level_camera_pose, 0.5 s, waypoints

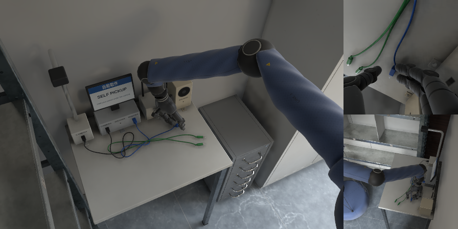R 29 1139 862, 28 96 2, -70 19 69, 36, tips 0 -60 177, 15 -4 167, -15 0 171. Base. Camera 1166, 2 78 62, 100 -2 0
R507785466528596502430519569036t500500500i500500500m500500500 B500500500

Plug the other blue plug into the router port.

R509788464534594495439526575036t500501500 B500500499
